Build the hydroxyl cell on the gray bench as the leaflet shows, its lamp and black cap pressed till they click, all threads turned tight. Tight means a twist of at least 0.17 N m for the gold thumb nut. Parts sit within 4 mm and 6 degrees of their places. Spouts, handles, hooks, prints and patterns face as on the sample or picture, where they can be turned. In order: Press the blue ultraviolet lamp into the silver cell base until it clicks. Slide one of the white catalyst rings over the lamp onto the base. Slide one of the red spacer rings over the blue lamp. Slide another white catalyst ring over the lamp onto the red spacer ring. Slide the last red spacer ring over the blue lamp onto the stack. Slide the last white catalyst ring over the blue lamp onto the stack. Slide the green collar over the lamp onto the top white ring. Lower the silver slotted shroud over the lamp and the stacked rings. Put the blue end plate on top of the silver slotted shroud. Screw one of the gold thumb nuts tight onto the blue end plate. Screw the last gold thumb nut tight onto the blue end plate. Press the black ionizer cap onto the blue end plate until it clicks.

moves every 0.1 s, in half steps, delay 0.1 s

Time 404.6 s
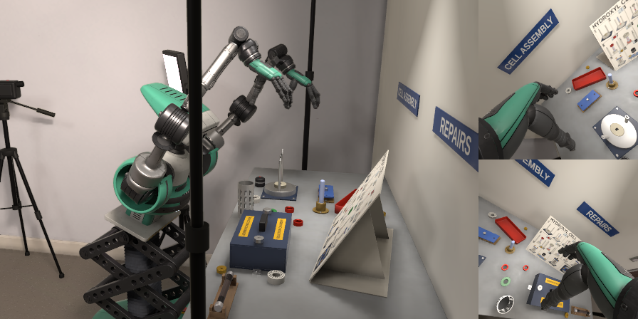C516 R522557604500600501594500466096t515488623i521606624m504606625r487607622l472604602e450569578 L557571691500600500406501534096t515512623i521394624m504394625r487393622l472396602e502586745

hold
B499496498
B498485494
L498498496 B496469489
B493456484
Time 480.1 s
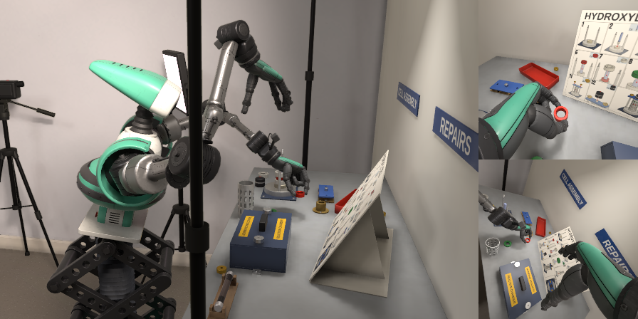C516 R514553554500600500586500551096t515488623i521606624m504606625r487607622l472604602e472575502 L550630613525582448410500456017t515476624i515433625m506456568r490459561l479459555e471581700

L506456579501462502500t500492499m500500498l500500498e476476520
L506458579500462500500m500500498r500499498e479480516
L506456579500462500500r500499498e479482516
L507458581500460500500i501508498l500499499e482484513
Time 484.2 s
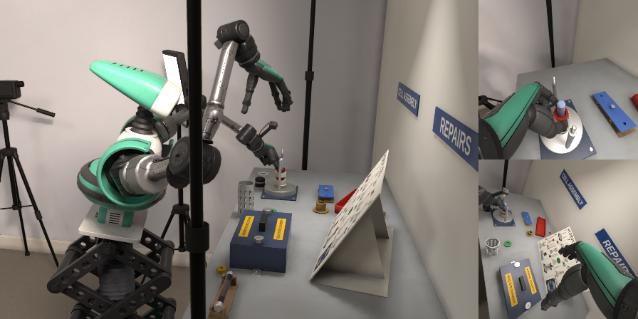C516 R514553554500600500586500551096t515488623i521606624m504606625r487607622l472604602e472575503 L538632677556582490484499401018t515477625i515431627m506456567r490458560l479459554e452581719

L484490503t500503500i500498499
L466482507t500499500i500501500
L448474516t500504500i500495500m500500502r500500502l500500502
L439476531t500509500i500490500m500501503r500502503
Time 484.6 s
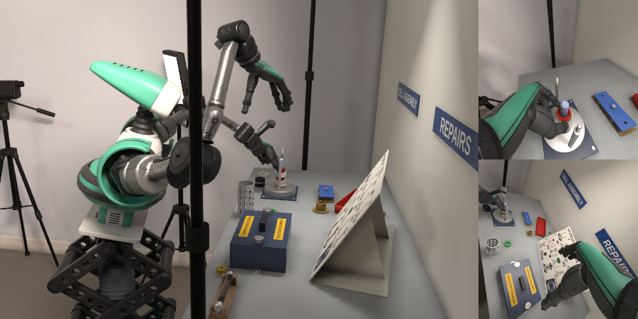C516 R514553554500600500586500551096t515488623i521606624m504606625r487607622l472604602e472575503 L535630678556582490483499401020t515479625i515430626m506456568r490458560l479459554e450582721

L451492560t500511500i500488499m500501504r500502503l500500503
L469514590t500506500m500500504r500501503e418538538
L485530609m500499503e413546536
L491536612m500499502r500500502l500500501e418548527
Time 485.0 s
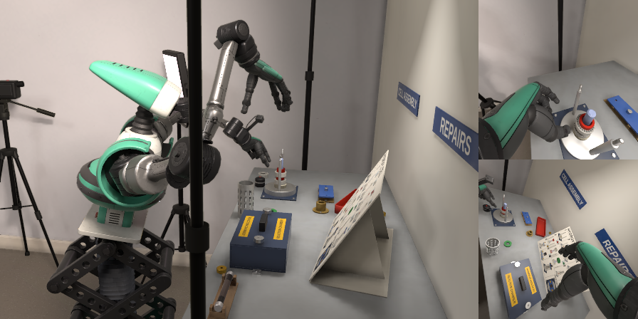C516 R514553554500600500586500551096t515488623i521606624m504606625r487607622l472604602e472575502 L526629689556582490483499401035t515488625i515419625m506457572r490460563l478460557e436587729

L493538612r500500502
L492536610
L492536605l500501501
L493538594
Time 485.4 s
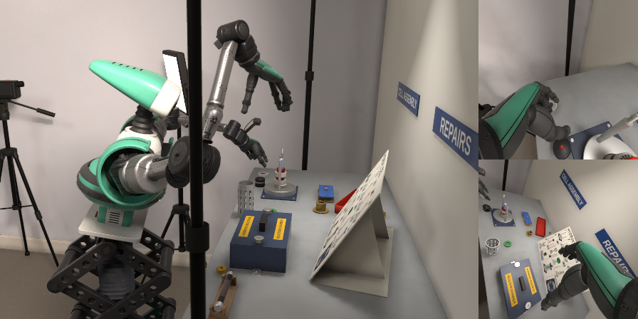C516 R514553554500600500586500551096t515488623i521606624m504606625r487607622l472604602e472575502 L525637714556582490483499401036t515488625i515418625m506456574r490460566l478460558e417598734

L496540562l501501501
L497538528
L499524507
L500510500502500499500
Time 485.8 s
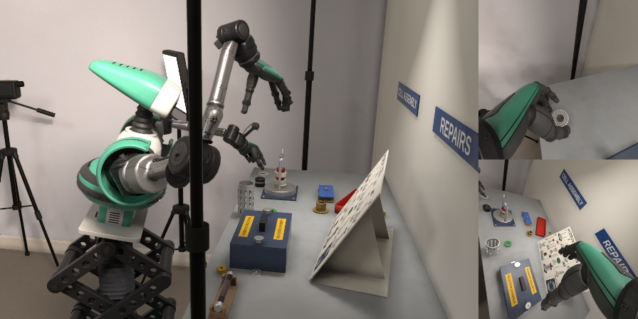C516 R514553554500600500586500551096t515488623i521606624m504606625r487607622l472604602e472575502 L524645725556582490483499401036t515488625i515418625m506456574r490460566l479461559e413601734

hold
hold
hold
L500508500
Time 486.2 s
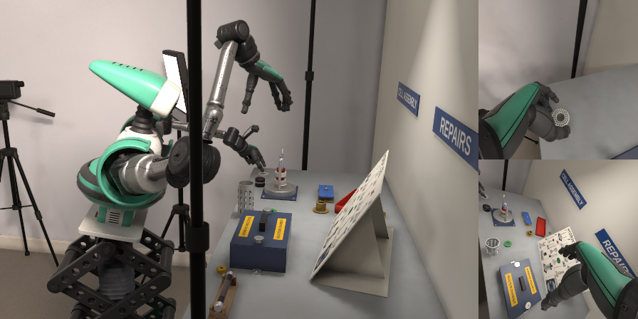C516 R514553554500600500586500551096t515488623i521606624m504606625r487607622l472604602e472575502 L524646725556582490483500401036t515488625i515418625m506456574r490460566l479461559e413601734

L501520502
L499530503
L499532503
L500528500
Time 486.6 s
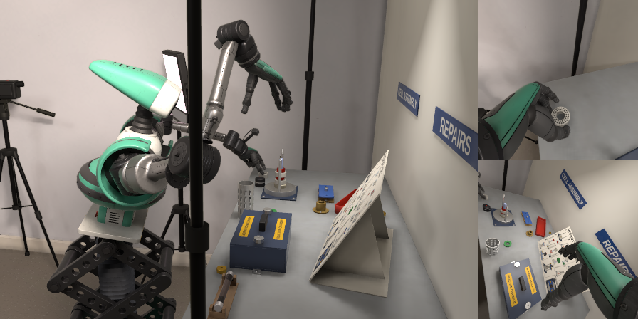C516 R514553554500600500586500551096t515488623i521606624m504606625r487607622l472604602e472575502 L524651726556582490483500401036t515488625i515418625m506456574r490460566l479461559e413601734

L500524500t500498500i500503500
L500512500500498500500t500495500i500505500
Li500505500
Lt500496500i500505500
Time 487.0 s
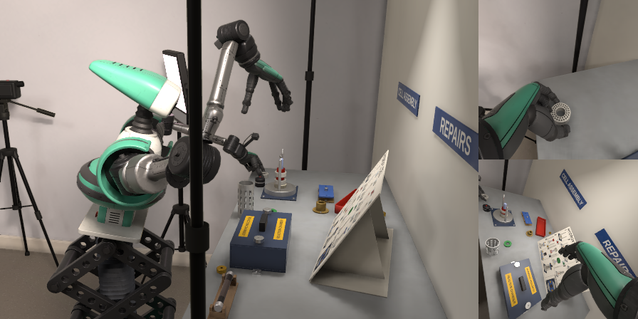C516 R514553554500600500586500551096t515488623i521606624m504606625r487607622l472604602e472575502 L524654726556582491484500401030t515484625i515422625m506456574r490460566l479461559e414601734

Lt500496500i500505500
L500500500500502500500t500496500i500505500
Lt500496500i500504500
Lt500497499
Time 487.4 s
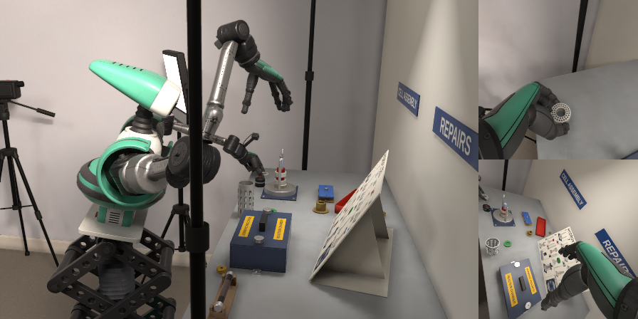C516 R514553554500600500586500551096t515488623i521606624m504606625r487607622l472604602e472575502 L524654726556582490483500401026t515482625i515426625m506456574r490460566l479461559e414601734

Lt500493499i501506499m500500497r500500497l500500498
hold
Lt500492499i501508499m500500497r500500497l501500497
Lm500500497r500500497
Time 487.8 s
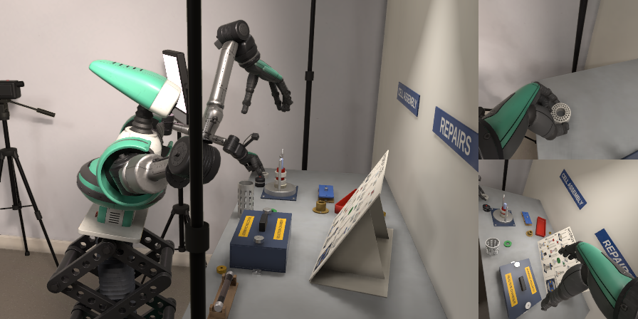C516 R514553554500600500586500551096t515488623i521606624m504606625r487607622l472604602e472575502 L524654726556582490483500401025t515481624i515427625m507456571r490460563l479461557e414601734

L500490500m500500497r500500497l501499498
L500476500m500500497r500500497l500500498
L499458489
L498442472m500500497r500499498l500499498
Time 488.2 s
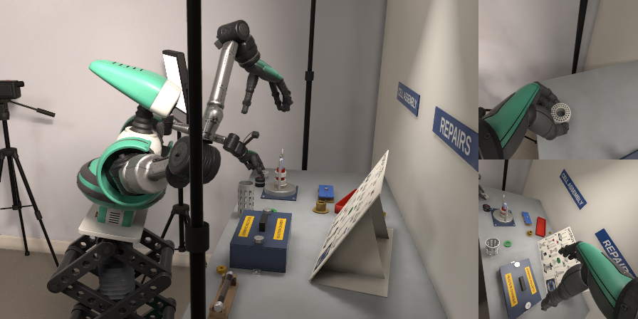C516 R514553554500600500586500551096t515488623i521606624m504606625r487607622l472604602e472575502 L524650725556582490483500401024t515481624i515427625m507456567r490460560l479461554e414601734

L495434452
L495434432
L495436418t501492499m500499499r500499499l500499499
L495436414
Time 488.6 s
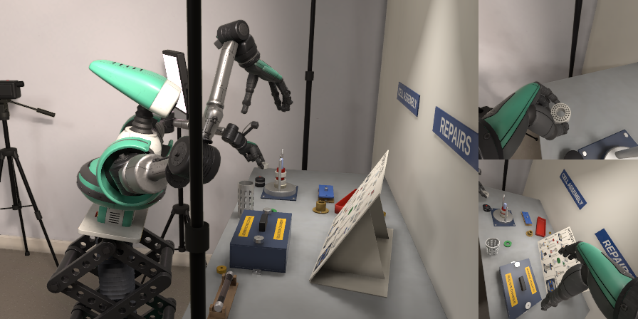C516 R514553554500600500586500551096t515488623i521606624m504606625r487607622l472604602e472575502 L523637713556582491483500401025t515481624i515427625m507456565r490459559l479459553e417598734

L495438414
Re501500502 L495438414r499499499e553458491
L495436414500500500500
L494436417
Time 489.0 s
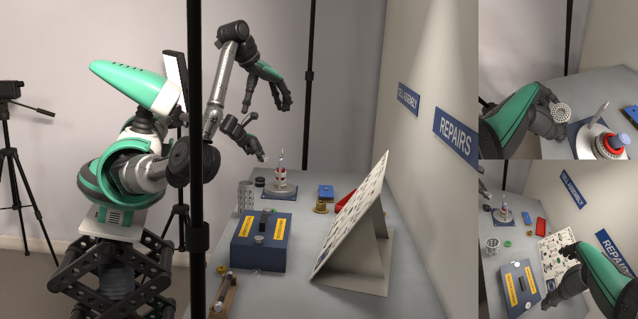C516 R514553554500600500586500551096t515488623i521606624m504606625r487607622l472604602e472575502 L522626698557582491483500401025t515481624i515427625m507455564r490458558l478458552e425593733

L498442419
L506448424
L517462441
L528482465e538470478
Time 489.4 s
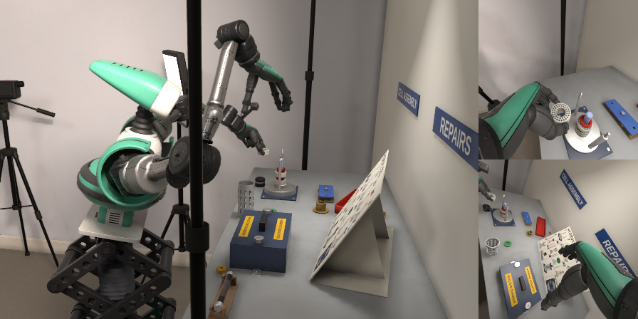C516 R514553554500600500586500551096t515488623i521606624m504606625r487607622l472604602e472575502 L522614681556582491483500401025t515481624i515427625m507455564r490458558l478458552e439582726

L525498488
L514500498
L503502501
hold
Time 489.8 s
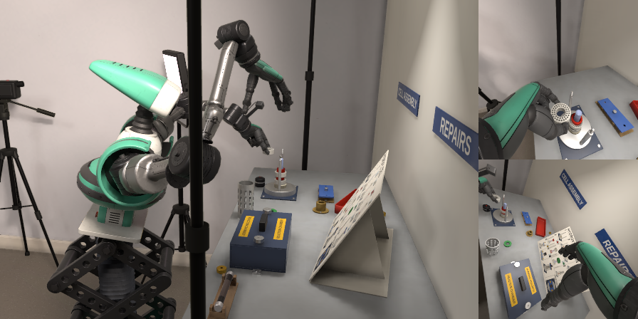C516 R514553554500600500586500551096t515488623i521606624m504606625r487607622l472604602e472575502 L526614679556582491483500401025t515481624i515427625m507455564r490458558l478458552e442579725

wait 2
L514502498
L531504496
L548506493501500502500t502493499
L556510492
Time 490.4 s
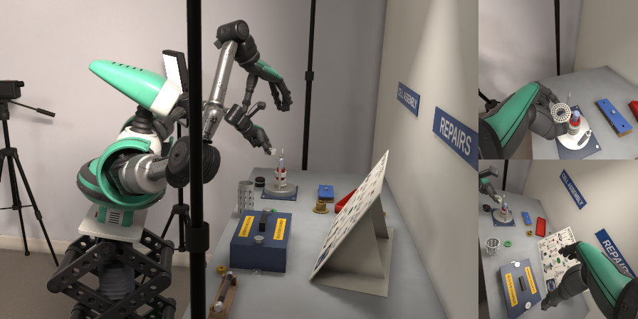C516 R514552554500600500586500551096t515488623i521606624m504606625r487607622l472604602e472575502 L528614679556582490483500401025t515481624i515427625m507455564r490458558l478458552e444579724

L549516492
L533522495500500500500
L515526499
L504528498e505504497
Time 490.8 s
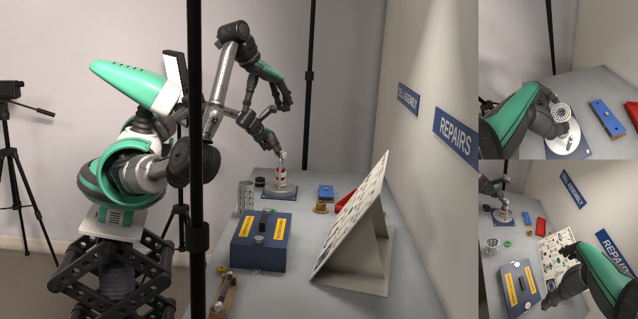C516 R514553554500600500586500551096t515488623i521606624m504606625r487607622l472604602e472575502 L538618677555583491483500401025t516481625i515427625m507455564r490458558l478458552e452580719

L498534501e504506498
L498536501e501506502
L498534501
L497526499
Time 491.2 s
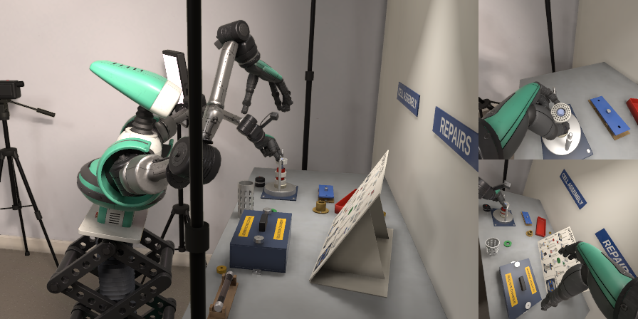C516 R514552554500600500586500551096t515488623i521606624m504606625r487607622l472604602e472575502 L539625677555583491483500401025t516481625i515427625m507455564r490458558l478458552e452581719

L497516499
L500506500
hold
hold
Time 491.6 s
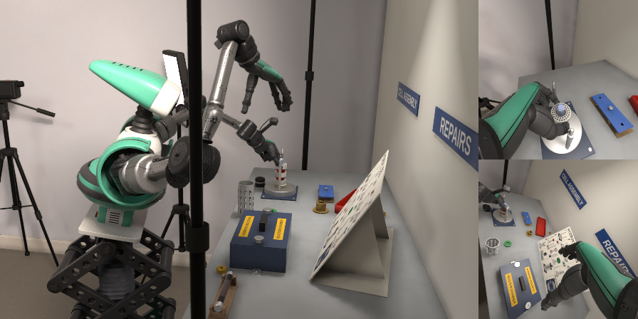C516 R514553554500600500586500551096t515488623i521606624m504606625r487607622l472604602e472575502 L539628677555583491483500401025t516481625i515427625m507455564r490458558l478458552e452582719

hold
Lt500496499i500504499
L500498500500498500500t501500500i500501500
Lt500501500i500499500
L498498501500500500500t500502500i500498500
L484492503500502500500t500502500i500498500
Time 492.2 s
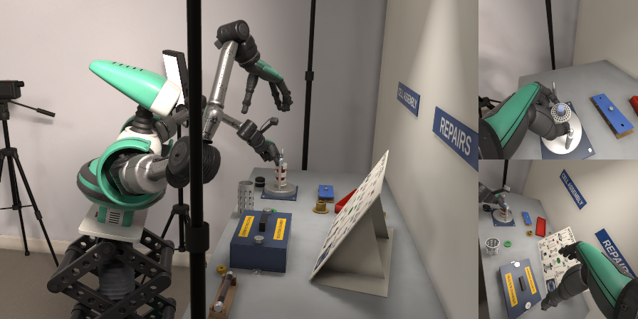C516 R514553554500600500586500551096t515488623i521606624m504606625r487607622l472604602e472575502 L539628677555583491484500401027t517483625i515425625m507455564r490458558l478458552e453582719

L467482505t500503500i500497500
L451470508500502500500t499502500i500497500m500501503r500500502l500500502
L444462508499506503500i500497500m500501505r500501504l500500503
L455452508501516506500t499503500i500496500m500500506l501502504
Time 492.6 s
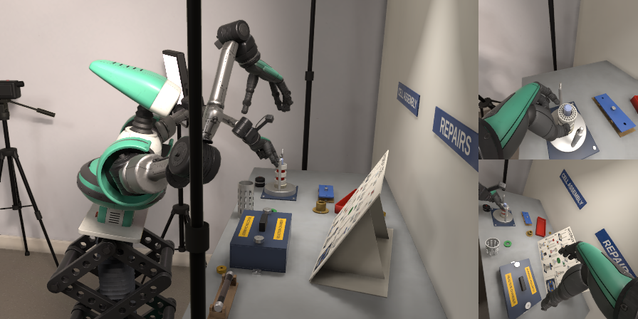C516 R514553554500600500586500551096t515488623i521606624m504606625r487607622l472604602e472575502 L531624678555583490483500402031t516485624i515422625m507456566r490458559l478458553e446582724

L473444504502526510500m500500506r500500504l500501503
L487450495505534511500r500499503
L491464485505536511500i500499500m500500503r500500502l500500502e470494512
L486484471507536510500r500500502e481494507
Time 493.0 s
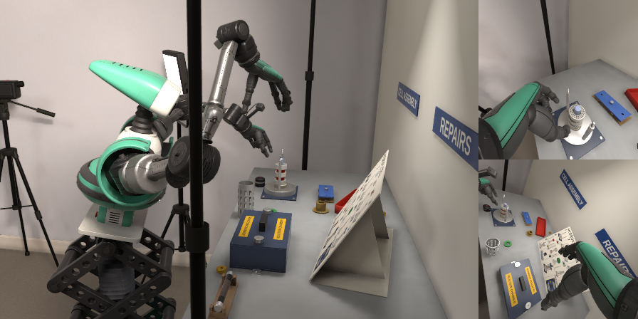C516 R514553554500600500586500551096t515488623i521606624m504606625r487607622l472604602e472575502 L526614678547586483464501407035t515488625i515419625m507456573r490458563l478460557e438582727

L482498462506536508500m500500501e489496501
L478508453509536509500r500501501
L477514451509536509500r500501501l501501501
L478512448509536509500
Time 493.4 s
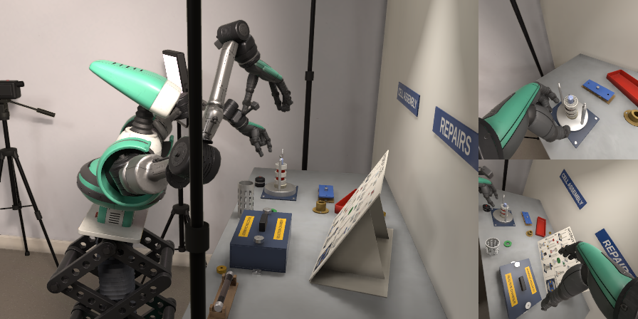C516 R514553554500600500586500551096t515488623i521606624m504606625r487607622l472604602e472575502 L522614671538590477445502417035t515488625i515419625m507456574r490459565l478460558e437581727

L476514449507538510500
L478514448508538507500
L479514450508536507500
L481516449508536507500
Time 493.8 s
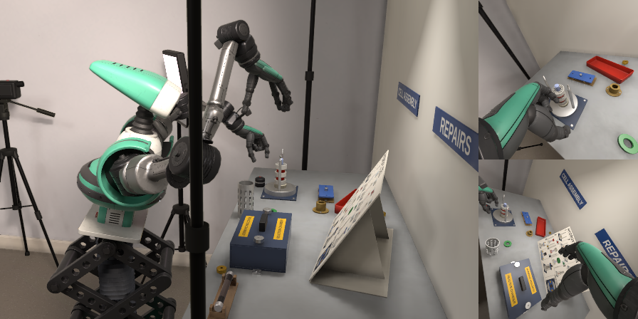C516 R514553554500600500586500551096t515488623i521606624m504606625r487607622l472604602e472575502 L517617661526593475425503434036t515488625i515419625m507456574r490460566l479461559e438581727

L485516450509536509500
L490518450510538507500e517490490
L495518452510538507500e519488489
L499520452509538505500
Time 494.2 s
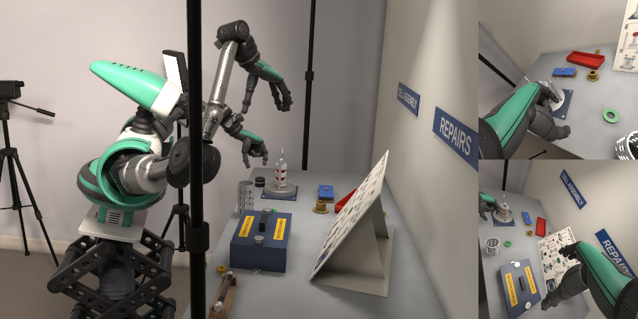C516 R514553554500600500586500551096t515488623i521606624m504606625r487607622l472604602e472575502 L513621651515596476411503455036t515488625i515419625m507456574r490460566l479461559e441580725

L505522454511536504500
L509524454511536504500
L514526454511536504500
L519528456512536501500
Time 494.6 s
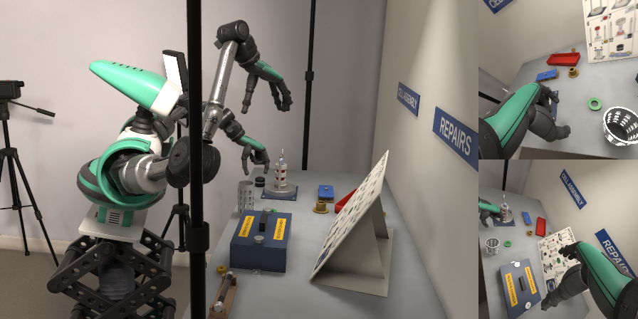C516 R514553554500600500586500551096t515488623i521606624m504606625r487607622l472604602e472575502 L514626640505598482401502483036t515488625i515419625m507456574r490460566l479461559e449578721

L523528459511536499500
L525528459511538499500e535498475
L528530460511538499500e536498472
L530530460511536499500e538500469
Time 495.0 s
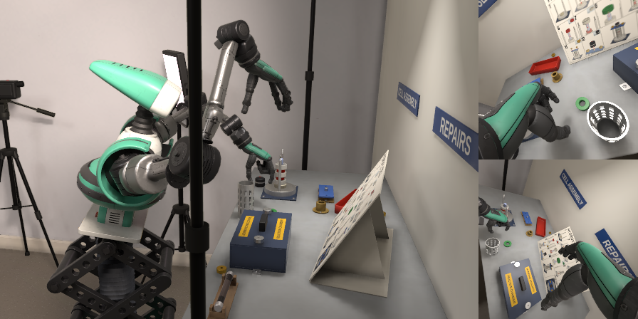C516 R514553554500600500586500551096t515488623i521606624m504606625r487607622l472604602e472575502 L518632632501599489400502510036t515488625i515419625m507456574r490460566l479461559e456578715

L531532457511536499500e540504468
L529536458511536499500
L527538463510534498500
L518542476508522498500
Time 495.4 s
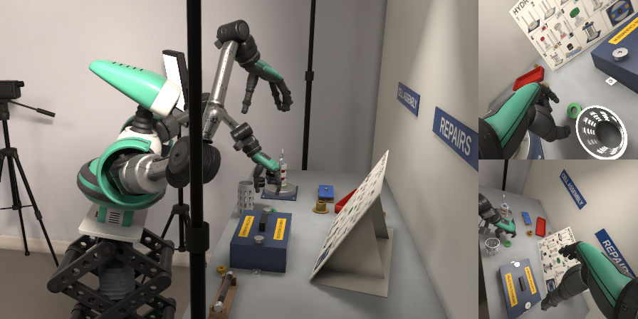C516 R514552554500600500586500551096t515488623i521606624m504606625r487607622l472604602e472575502 L524639623499600498406500535036t515488625i515419625m507456574r490460566l479461559e464580708

L508538489504510498500
L501524497
hold
hold
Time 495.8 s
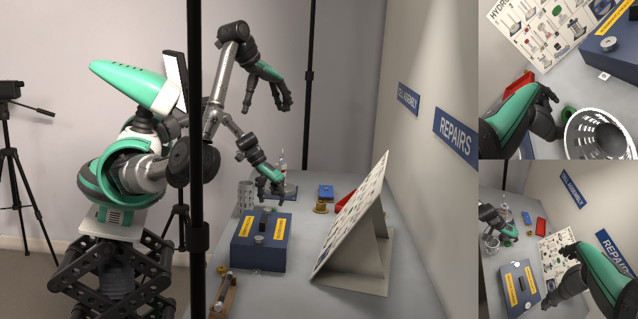C516 R514553554500600500586500551096t515488623i521606624m504606625r487607622l472604602e472575502 L526645621500600500409500541036t515488625i515419625m507456574r490460566l479461559e467582707

hold
hold
L501510497
L501520497
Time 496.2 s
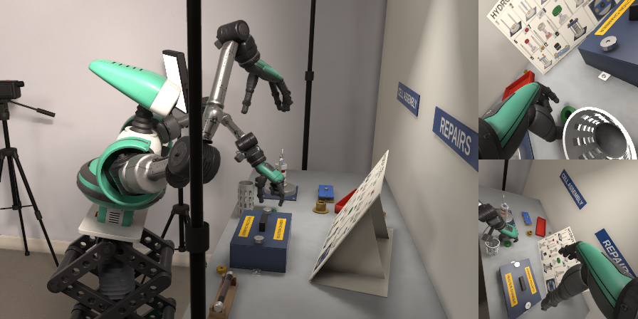C516 R514553554500600500586500551096t515488623i521606624m504606625r487607622l472604602e472575502 L526646621500600500409500541036t515488625i515419625m507456574r490460566l479461559e467582707

L499530498
L499534498e504510500
L499532498e505508497
L500524500t499497500i500503500e504504498
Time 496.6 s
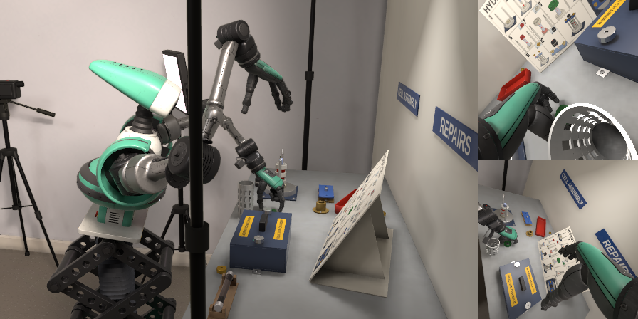C516 R514553554500600500586500551096t515488623i521606624m504606625r487607622l472604602e472575502 L526652621500600500409500541036t515488625i515419625m507456574r490460566l479461559e468584706

L500512500t499495500i500505500e502504499
Lt500495500i500505500
Lt500496500i500505500
Lt500496500i500505500
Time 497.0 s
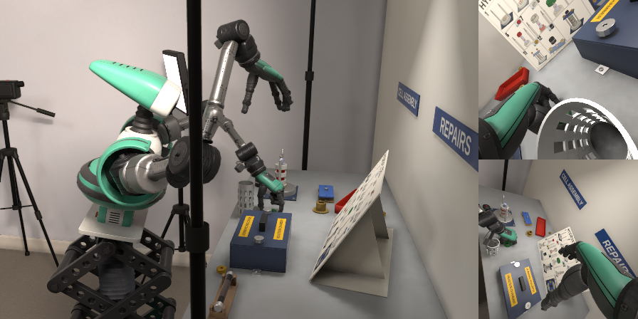C516 R514552554500600500586500551096t515488623i521606624m504606625r487607622l472604602e472575502 L526654621500600500409500541028t515483625i515424625m507456574r490460566l479461559e468585706

Lt500496500i500505500
Lt500499500i500502500
Lt501495499i501506499m500500499r500500499l500500499
Lt501493499i501507499m500500497r500500497l500500497
Lt500492499i501509499l501500497
